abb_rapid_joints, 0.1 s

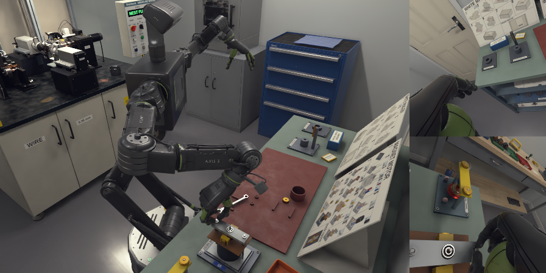R joints 104 80 -113 103 83 -116 168, 311 -505 113, 1 0 -100, -84 -55 -1, 0, tips 17 35 106, 19 55 108, 6 44 63, -10 42 56, -22 42 51. L joints 82 83 -40 137 90 -97 52, 333 302 306, 0 0 -100, -100 0 0, 96, tips 15 12 123, 21 -106 124, 4 -106 125, -13 -107 122, -28 -104 102. Torso joints 439. Base. Camera 376 -1083 775, -13 84 -53, 99 15 -1
T_ROB_R: MoveAbsJ [103.7,79.8,-112.6,103.0,83.1,-116.3,168.4], vmax, fine, tool0;
T_ROB_R: g_MoveTo 0.0;
T_ROB_R: Set_thumb [16.8,35.0,106.1];
T_ROB_R: Set_index [18.6,55.4,108.1];
T_ROB_R: Set_middle [6.3,44.5,63.4];
T_ROB_R: Set_ring [-10.5,42.3,56.2];
T_ROB_R: Set_little [-22.0,41.6,51.2];
T_ROB_L: MoveAbsJ [81.6,83.1,-39.9,136.9,90.3,-97.1,51.6], vmax, fine, tool0;
T_ROB_L: g_MoveTo 96.0;
T_ROB_L: Set_thumb [15.0,12.0,123.1];
T_ROB_L: Set_index [21.1,-105.7,124.2];
T_ROB_L: Set_middle [4.0,-106.2,125.3];
T_ROB_L: Set_ring [-12.6,-106.9,121.5];
T_ROB_L: Set_little [-28.2,-104.4,102.2];
Set_torso [439.3];
Set_base [0.0,0.0,0.0];

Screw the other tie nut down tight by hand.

T_ROB_R: MoveAbsJ [103.5,79.8,-112.7,103.5,82.5,-116.0,166.7], vmax, fine, tool0;
T_ROB_R: g_MoveTo 5.6;
T_ROB_R: Set_thumb [16.8,30.0,107.1];
T_ROB_R: Set_index [18.6,60.4,108.1];
T_ROB_R: Set_middle [6.3,44.0,63.8];
T_ROB_R: Set_ring [-10.7,42.5,56.1];
T_ROB_R: Set_little [-21.3,40.7,51.9];
Set_base [0.1,0.1,0.0];
